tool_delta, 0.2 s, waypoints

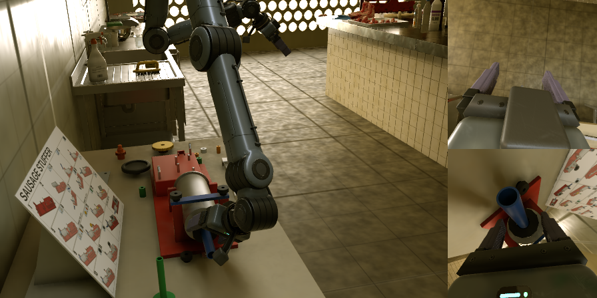R -60 568 920, -51 58 63, -83 -54 -17, 74. L 218 296 1793, 62 77 18, 17 10 -98, 94. Base. Camera 643, -1 37 93, 100 4 0

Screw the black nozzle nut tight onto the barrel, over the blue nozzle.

R500500500 B500500500
